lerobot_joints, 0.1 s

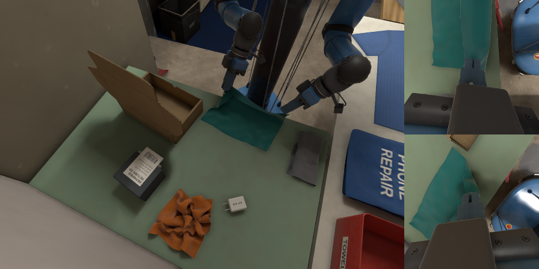R joints -37 -14 128 -21 -96 81, 376 -90 98, 42 -12 -90, -71 -66 -25, 2. L joints 8 -13 125 31 -102 -106, 386 147 102, 20 -47 -86, -92 22 -34, 1. Torso joints 703. Base. Camera 889 78 702, -41 -23 -88, -45 89 -2
{"right_j1.pos": -37.0, "right_j2.pos": -14.2, "right_j3.pos": 127.7, "right_j4.pos": -20.6, "right_j5.pos": -96.5, "right_j6.pos": 81.4, "right_grip.pos": 3, "left_j1.pos": 8.0, "left_j2.pos": -12.7, "left_j3.pos": 125.5, "left_j4.pos": 30.5, "left_j5.pos": -102.0, "left_j6.pos": -106.4, "left_grip.pos": 1, "t1.pos": 702.9, "forward.pos": 0.0, "left.pos": 0.0, "turn_left.pos": 0.0}

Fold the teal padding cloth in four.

{"right_j1.pos": -34.4, "right_j2.pos": -12.0, "right_j3.pos": 126.7, "right_j4.pos": -20.3, "right_j5.pos": -97.5, "right_j6.pos": 79.9, "right_grip.pos": 6, "left_j1.pos": 6.8, "left_j2.pos": -8.8, "left_j3.pos": 122.7, "left_j4.pos": 30.9, "left_j5.pos": -103.4, "left_j6.pos": -105.8, "left_grip.pos": 0, "t1.pos": 702.9, "forward.pos": 0.0, "left.pos": -0.1, "turn_left.pos": 0.0}
